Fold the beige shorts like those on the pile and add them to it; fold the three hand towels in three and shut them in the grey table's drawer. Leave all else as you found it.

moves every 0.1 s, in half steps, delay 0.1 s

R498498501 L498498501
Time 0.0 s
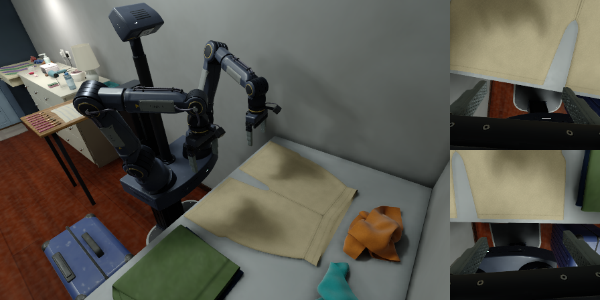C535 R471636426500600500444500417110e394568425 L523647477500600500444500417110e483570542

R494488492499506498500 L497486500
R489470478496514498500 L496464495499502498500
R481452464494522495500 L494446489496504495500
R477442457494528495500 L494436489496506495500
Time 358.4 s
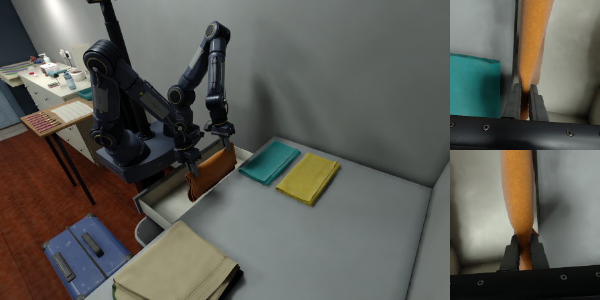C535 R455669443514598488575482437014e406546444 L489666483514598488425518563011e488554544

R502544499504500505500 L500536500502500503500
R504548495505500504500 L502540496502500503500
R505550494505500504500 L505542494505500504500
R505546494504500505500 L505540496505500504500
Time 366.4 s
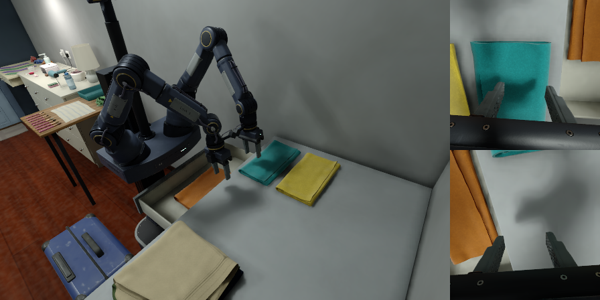C535 R484667441510599490568486428060e421556443 L518668474509599490432514572060e482552523

L498498501
L498498501
hold
hold
B500506503
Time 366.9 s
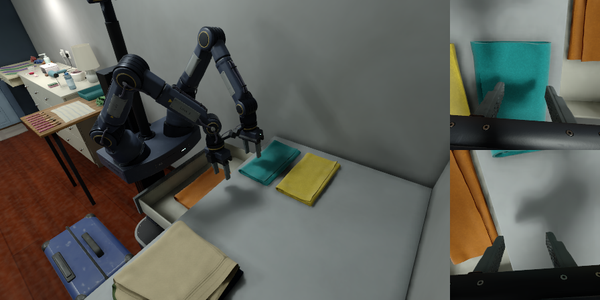C535 R484667441510599490568486428060e421556443 L519667474509599490432514572060e481551522

B501519510
B501535518
B501547524
B502552526
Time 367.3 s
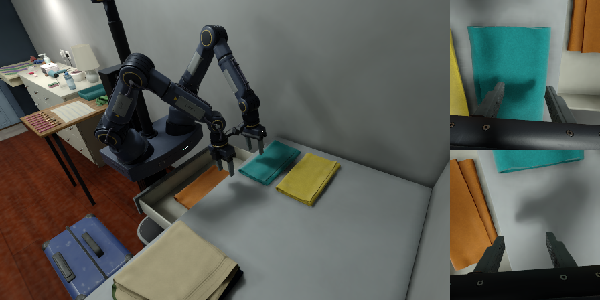C535 R490667449510599490570486430060e428556449 L524667482510599491430514570060e485551530

B502550525
B501541521
B500526515
B500511507
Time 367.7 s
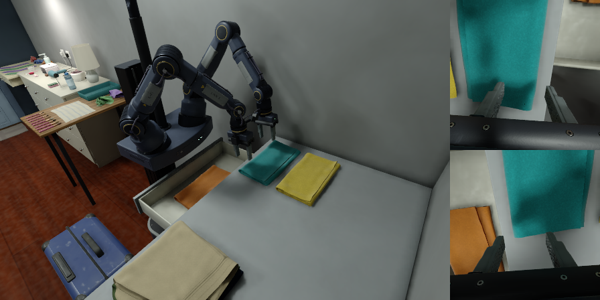C535 R509668473510599490575486435060e446556467 L541668509510599491425514565060e498551552

hold
hold
hold
hold
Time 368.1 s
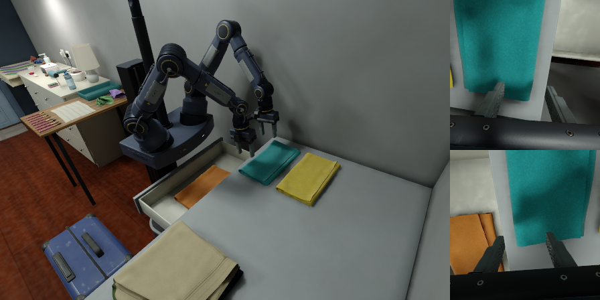C535 R511667475511599491576486436060e448556470 L542667511511599491424514564060e499551555

hold
hold
R500510497 L502510496500500500503
R505522494500500500503 L505522494500500500504
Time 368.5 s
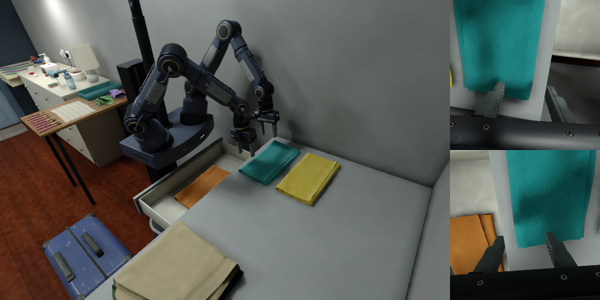C535 R511667476511599491576486436060e448556470 L542667512511599491424514564060e499551555

R510532493501500502500 L508530494501500502500
R508534494501500502505 L510534493501500502506
R506538495 L508538491
R504540495503500500500 L505540494
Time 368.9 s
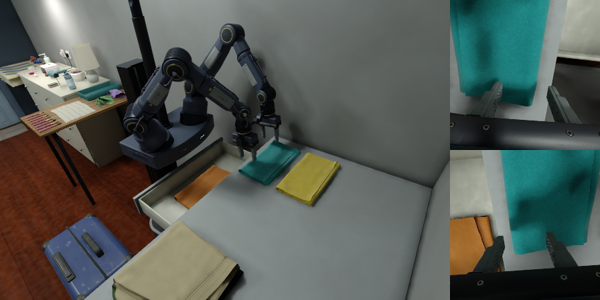C535 R513675474510599491576487436065e454561469 L544675510509599492424513564066e504557551

R502540496 L502538496503500500500
R500538497501500502500 L500538497
R499534498501500502500 L499534498501500502500
R497528500 L498528501
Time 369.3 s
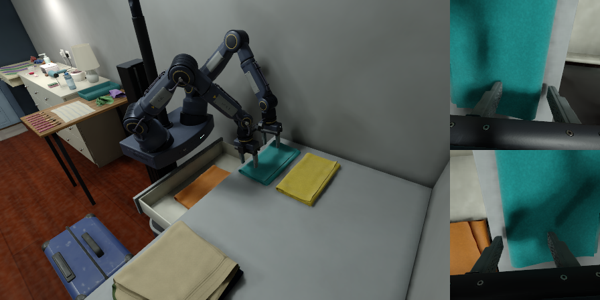C535 R514683473508599493576489436065e458567468 L545683509509599493424511564066e508562546

R498516501 L498514501
hold
hold
hold
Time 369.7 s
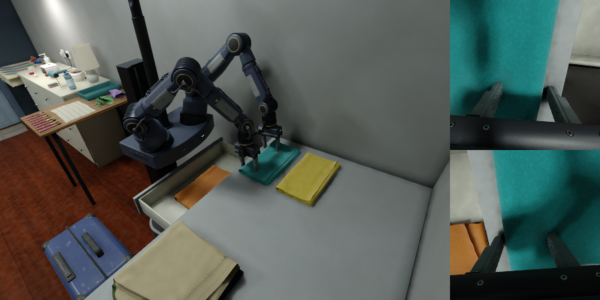C535 R514686473509599493576489436065e459568468 L545686509509599493424511564066e509563546

R497502500501500502493 L498502501501500502492
R499500498500500500500 L499502498500500500500
R502500496499498498500 L502500496499500498500
R505500494498498497500 L504500495498500497500
R504502495498500497493 L505500496496500495493
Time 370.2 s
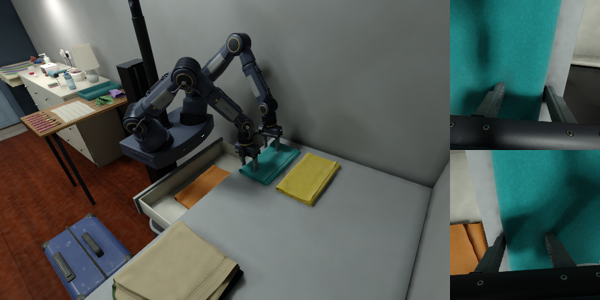C535 R515686473510599492576488436058e459568469 L546686509509599492424512564058e509563546

R505502494496500495500 L506500495496500495500
R504502495496500495493 L506500495496500495493
R507500492495500494500 L508500494496500495500
R505500494495500494493 L505500494495500494493
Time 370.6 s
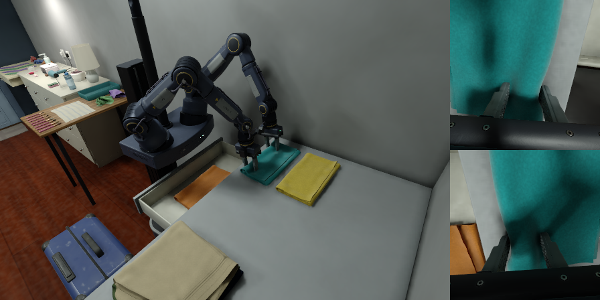C535 R516686472513599490576483437044e459567471 L547686508513599489425517563044e509563546

R507502492494500492500 L507500492493500490500
R505500494491500492493 L504500495493500490493
R508502491490500490500 L508500494493500490500
R505502494492500489493 L508500494493500490493
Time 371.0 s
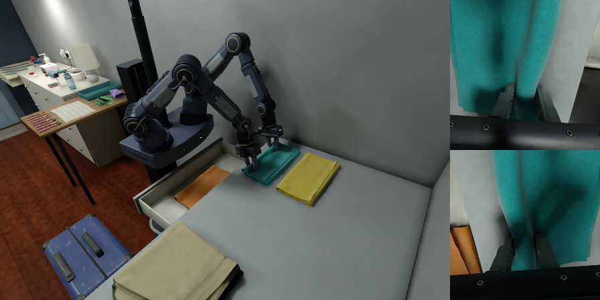C535 R518686471518597485575477438030e460567474 L549686506518597485426524563030e508563545

R507500492492502489500 L507500492492500489500
R504500495494500492493 L502498496494500492493
hold
R497500500499500498493 L498500501499500498493
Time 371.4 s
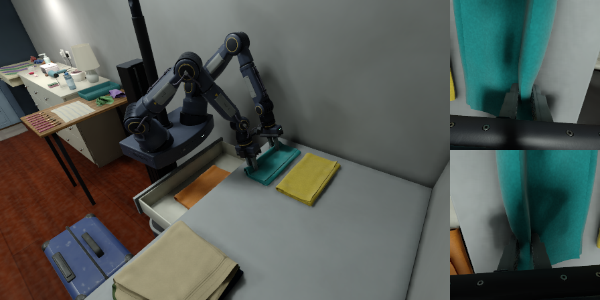C535 R519686469525595480572468439017e460566481 L550686505524595480428532561017e507562544

hold
R497500500498500501495 L498500501500500500495
hold
hold
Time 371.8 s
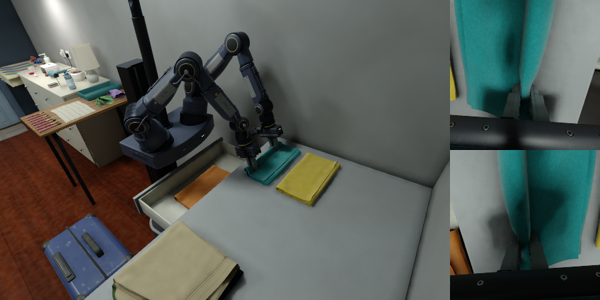C535 R519686469525594479572467439012e460566482 L550686505525594479428533561012e507562544

hold
R500484497501500502495 L500484500501500502496
R502468496502500503500 L500468500502500503500
R500460497505500504500 L499458498504500505500
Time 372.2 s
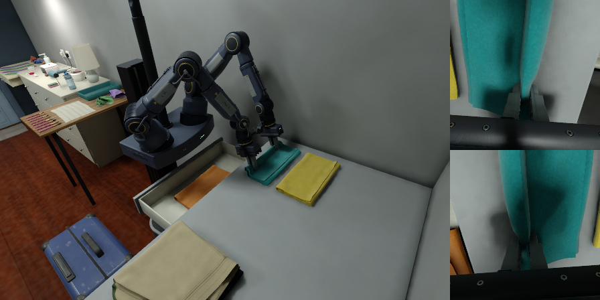C535 R520683469524595479573468439011e459565481 L551684505524595479428532561011e507561545

R499456498505500504500 L497454500505500504500
R497450500504500505496 L497450500505500504500
R494446499504500505500 L496448501504500505500
R491444502504500505500 L491444502504500505500
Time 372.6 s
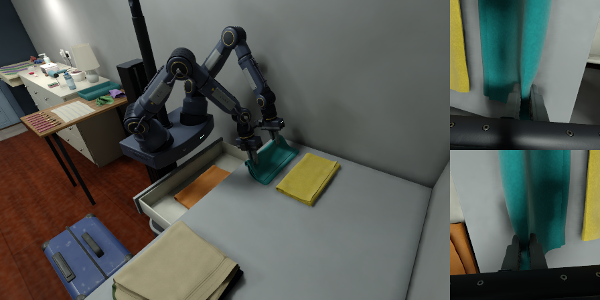C535 R520674469522596482574472438011e455561475 L551674505521596482427528562011e504557550

R487440502504500505500 L487440502504500505500
R481440502504500505500 L481438502504500505500
R476444501504500505500 L477442503504500505500
R469450499504500505500 L469448499e467476510
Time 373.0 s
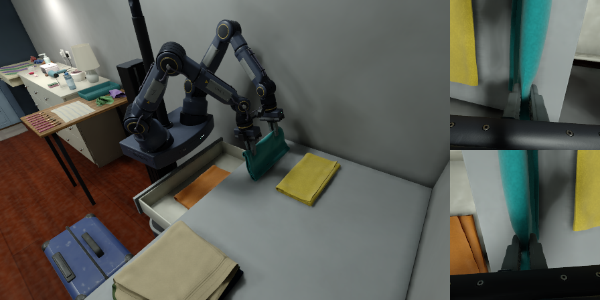C535 R517662469519597485574476438011e447555471 L548662505518597484426524563011e499551555

R459452496 L459452496504500502500e463476508
R447456490502500503500 L448458491504500502500e464478509
R438460487502500503500 L438460487502500503500
R430468483502500503500 L430468483502500503500
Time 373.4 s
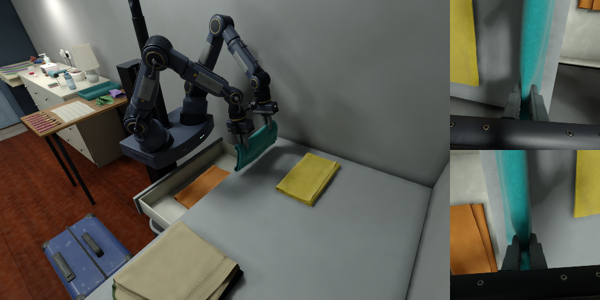C535 R506651467516598487575479437011e434547467 L537651504516598486425521563011e489544559

R428478482502500503500 L428478482502500503500
R430488480 L430488480502500503500
R432496479 L433494481
R432500479501500502500 L432498479501500502500
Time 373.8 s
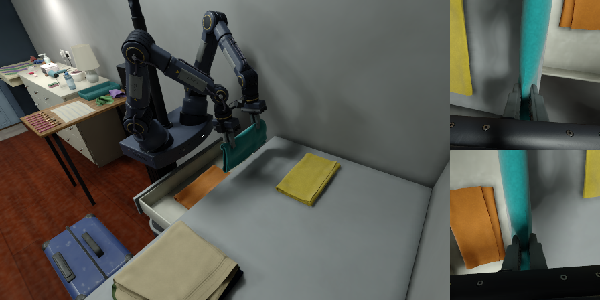C535 R492648463515598488575480437010e421542464 L522648499515598488425519563011e483541560

R430500478502500503500 L429500479501500502500
R430500478 L430502478
R432500476 L433502475501500502500
R436502475500500503500 L436502475
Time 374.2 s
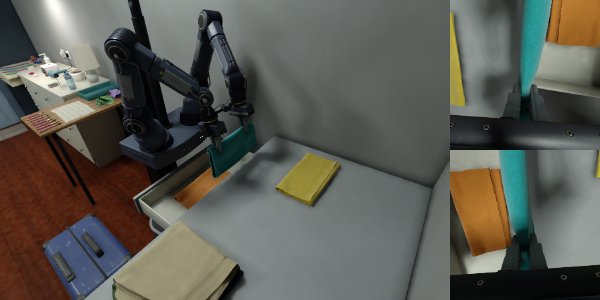C535 R477648458514598489575482437010e409540462 L508648494514598488425519563011e478540557

R442502473 L442502473501500502500
R449504473 L448504474
R453508475501500502500 L453508475501500502500
R458516474502500503500 L458516474
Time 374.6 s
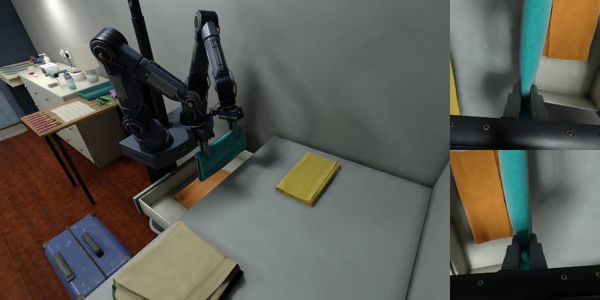C535 R468649453514598489576482437010e402539461 L498649489514598489425518563011e475540553

R461522475 L462522476501500502500
R465526477 L465526477
R469528479 L467528477500500503500e489510458
R472528479 L472528479e489512458
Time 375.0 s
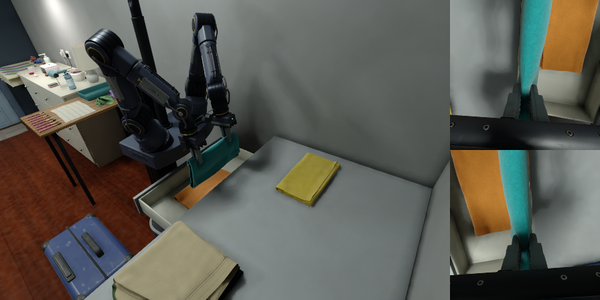C535 R459655447513599490576484437010e399539459 L489655483513599490424517563011e472542544

R476526481501500502500 L477526483501502502500
R484514489 L486514491
hold
hold
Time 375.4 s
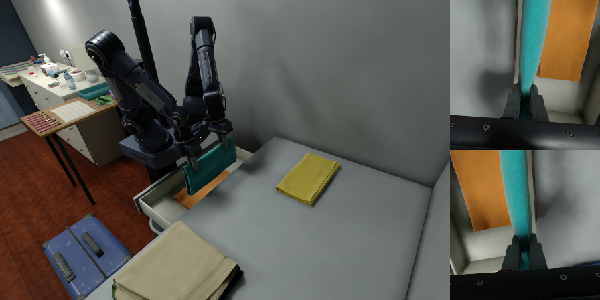C535 R456659444512599490576485437010e400540457 L486659480512599490425516564011e471543539

hold
L500500503
hold
R500500503 L501500504
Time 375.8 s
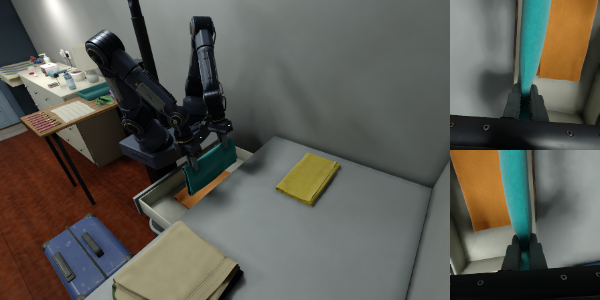C535 R456659444512599490576484437010e400540457 L486659480512599490425516564011e471543539

R501500504 L501500504
hold
hold
hold
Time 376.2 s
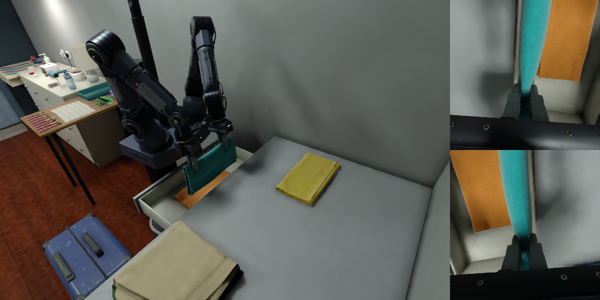C535 R456659444512599490576484437010e400540457 L487659480512599490425516564011e471543539

hold
hold
hold
hold
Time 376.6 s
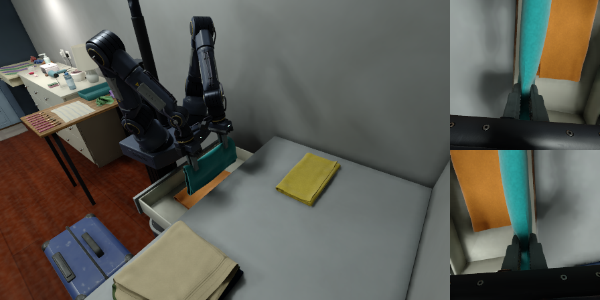C535 R456659444512599490576484437010e400540457 L487659480512599490425516564011e471543539

hold
hold
hold
hold
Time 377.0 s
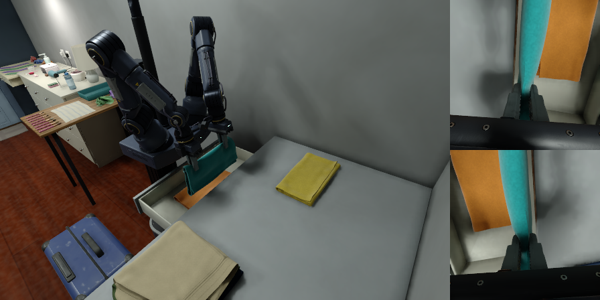C535 R456659444512599490576484437010e400540457 L487659480512599490425516564011e471543539

hold
hold
R500510503 L500508503501500502500
R500520503 L501518504
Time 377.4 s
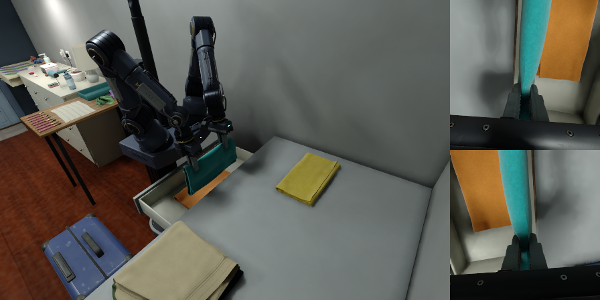C535 R456659444512599490576484437010e400540457 L487659480512599490425516564011e471543539

R501528502501500502500 L502522503
R501530502 L500524503
R500530503 L500526503501500502500
R500532503501500502500 L501528502
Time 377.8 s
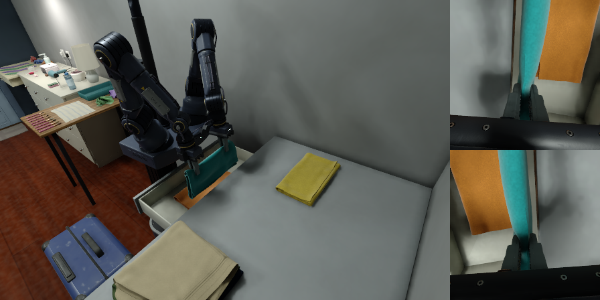C535 R457665444512599491576485437010e407541456 L487664481512599490425515564011e472545535

R501536502 L501532502501500502500
R503540500501500502500 L501534502501500502500
R503544500501502502500 L503538500502500503500
R503546500502500503500 L504542499
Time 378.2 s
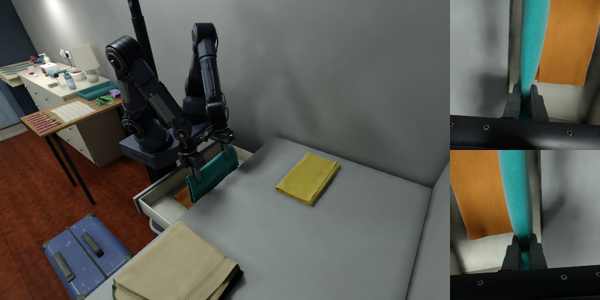C535 R457674444511599492576486436010e416544454 L487672480511599491424514564011e473548530

R502548499 L504544499502500503500
R502546499502500503500 L502542499
R500540500502500503500 L498538501502500503500
R494530505502500503500 L495530506502500503500
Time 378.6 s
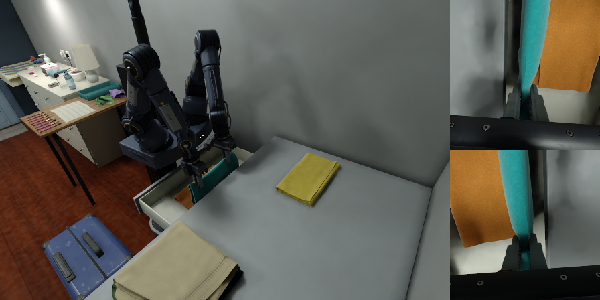C535 R458684443509599493576489436010e428550451 L488681480509599493424511564011e476554523

R480520517504500505500 L480520520504500505500
R467514530505500506500 L464516532505500506500
R464514532505500506500 L461518535505500506500
R467520530504500505500 L464522532504500505500
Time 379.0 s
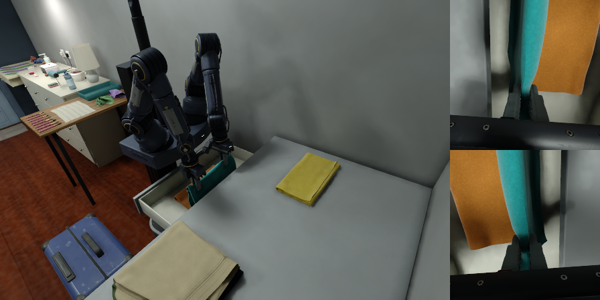C535 R454689447506600496576493436010e433553451 L483686484505600496424507565011e476556520

R471526525504500505500 L469528529504500505500
R474528522502500506500 L472530526504500505500
R477528520504500505500 L475532524505500506500
R479528518504500505500 L477532520504500505500
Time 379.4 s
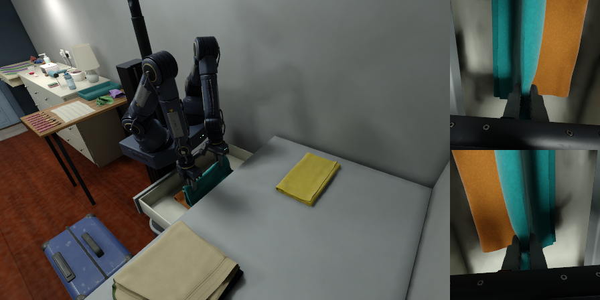C535 R448694452502600498577497436010e441557454 L477692489502600498424503565011e475559516

R482530516504500505500 L479534518504500505500
R484532515504500505500 L480534517
R485530514504500505500 L484532515502500503500
R487530512 L485532514505500504500
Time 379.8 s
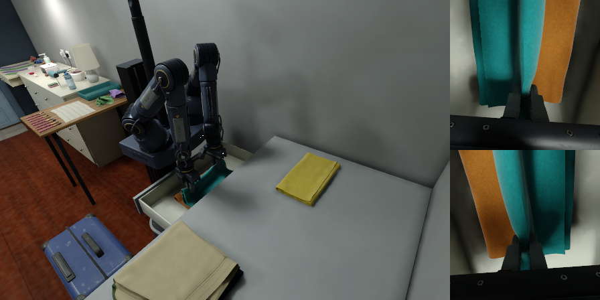C535 R444701455499600501577501436010e449563455 L473700493500600500424500565011e474564511

R488526511502500503500 L488530511504500505500
R490524510504500505500 L490530510504500505500
R492522506505500506500 L492526509504500505500
R494518505505500506500 L492524506504500505500
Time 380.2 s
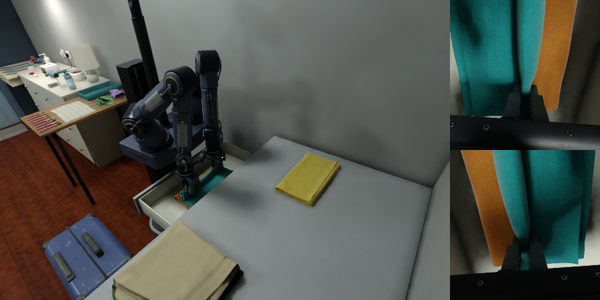C535 R442707457496600503576505436010e455570455 L471706495497600503424495564011e475570507

R496510505 L495514504502500503500
hold
hold
R498498501
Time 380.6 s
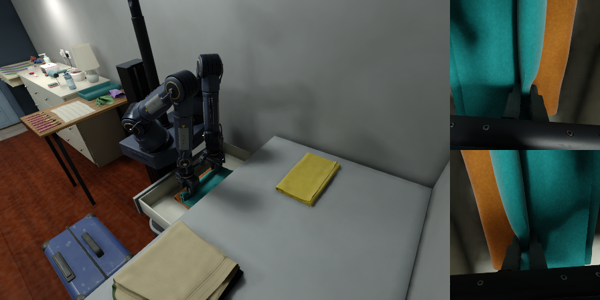C535 R442709457494600505576507436010e456573453 L470709495495600504424493564011e477573505

R498498501500500500515 L501500502500500500516
R497500502 L498500504
R494500505500500500533 L495500506500500500534
R489498508 L492500509
R487496512500500500540 L490498513501500502540
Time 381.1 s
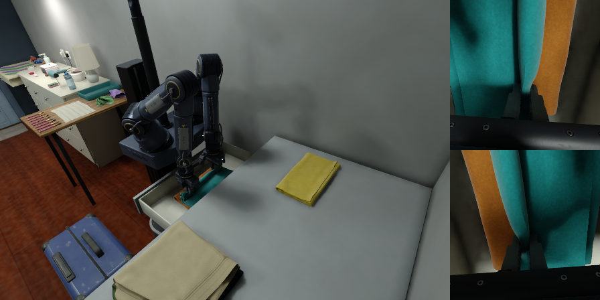C535 R441709457495600505576507436010e457573453 L470709495495600504424494564011e477573505

R484496515500500500538 L484496515500500500536
R482494516500500500528 L480494517500500500525
R479488518 L479486518
R480478517 L482476516
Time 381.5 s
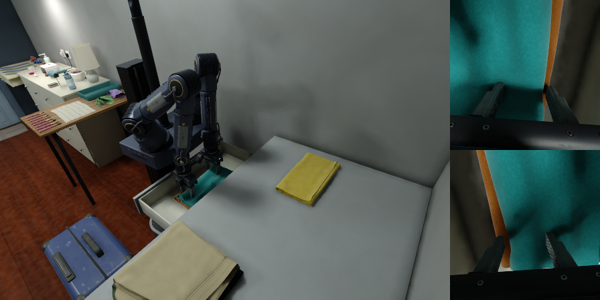C535 R438708460495600505576507436066e459573458 L466708499495600504424493564066e474571505

R485460514498500497500 L488460511498500497500
R496444505495500494500 L498444501495500494500
R508432497491500492500 L510432493492500489500
R514430489489500488500 L516430485490500487500
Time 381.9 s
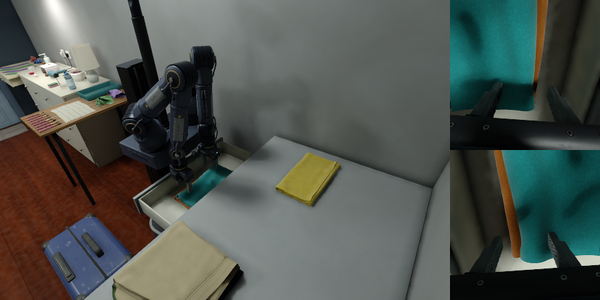C535 R436698462498600502576503436066e451561463 L465698500498600502424497564066e467560512

R511454492 L513456488494500492500
R505484496498500497500 L506484495
R502500499
hold
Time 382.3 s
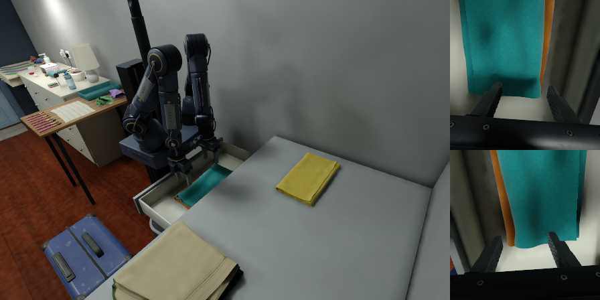C535 R438690460503600498576497436066e444554465 L467691498503600498424503564066e465556517

R498494501 L500494503
R508476497499500498500 L510476497499500498500
R520454493498500497500 L522456489496500498500
R527442489498500497500 L531442484495500496500
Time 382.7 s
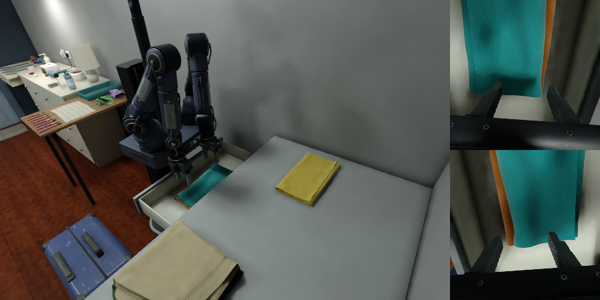C535 R438689460503600498577496436066e441552465 L468689497503600498424503564066e466554518

R532442489498500497500 L535442486496500495500
R540446487496500495500 L544446485496500495500
R546456488495500496500 L549454485498500497500e517482540
R560462490 L560460487498500497500
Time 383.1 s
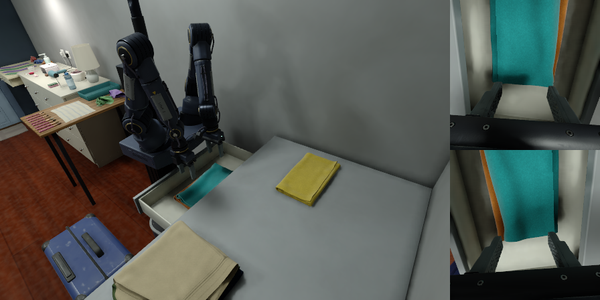C535 R447676457506600495576492436066e418542461 L477676493506600495424508564066e471547532

R568468494499500498500 L568468491
R579472495 L579472495499500498500
R587474499499500498500 L588474501
R600476502498500497500 L601476504498500497500
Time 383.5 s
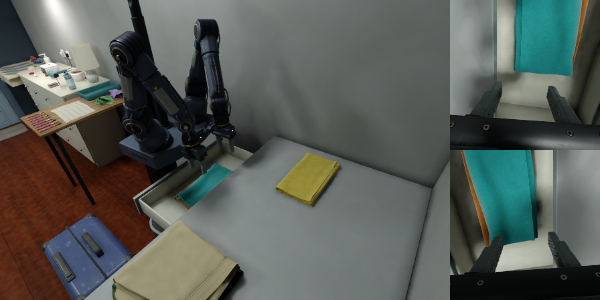C535 R460670455507600494576491436066e418542460 L490670491507600494424509564066e477546537

R605480506 L605482506
R606486505498500497500 L605486503498500497500
R608490501e563526510 L607490502
R607494499 L606494500
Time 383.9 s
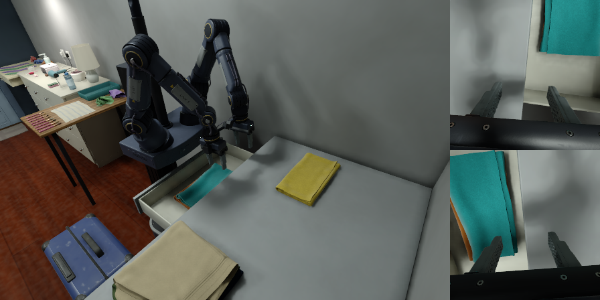C535 R485665455509599492576488436066e431547461 L516665492509599492424511564066e490549544

R602498498499500498500 L602498498499500498500
R599502495 L599500495
R602502496498500497500 L602502496499500496500
R598502494 L598502494
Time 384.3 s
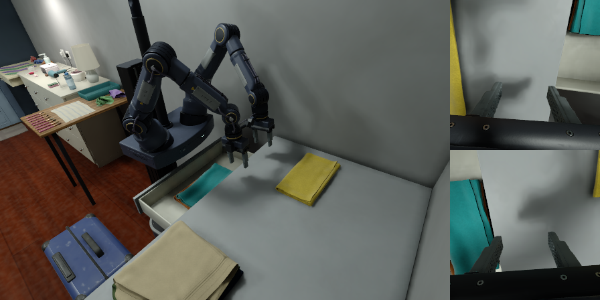C535 R507665455509599492576488436066e445556462 L538665491509599492424512564066e500556544

R594502492 L593502490
R589502485 L589502485
R581504481500500497500 L582504483
R576506478 L574506479
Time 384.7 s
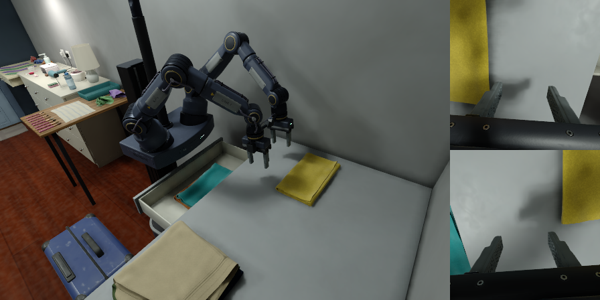C535 R528666452510599491576487436066e456568462 L558666489510599492424513564066e510566542

R570510477 L570510477
R565514476499500498500 L566512475
R559516475 L559514475499500498500
R553514475 L553514475
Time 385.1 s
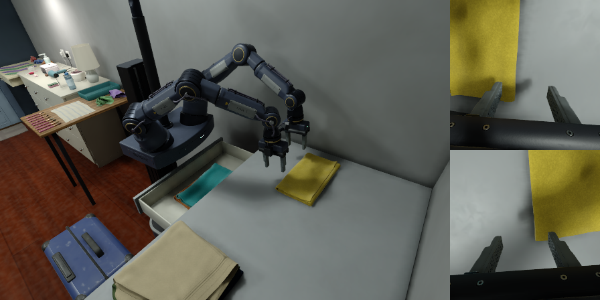C535 R543669447510599491576487436066e466582461 L573669484510599492424513564066e516578537

R547512477 L545514476
R528508487 L525508486
hold
L497496500
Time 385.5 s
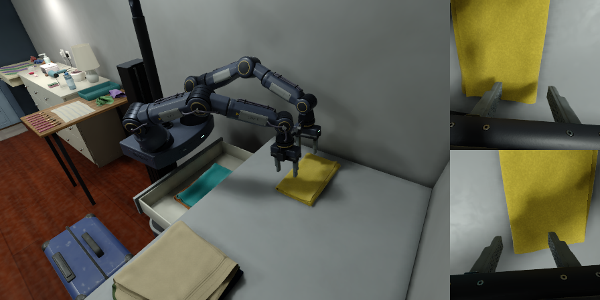C535 R551672443510599492576487436066e470592461 L582672480510599492424513564066e519587533

hold
hold
hold
hold
L496496501
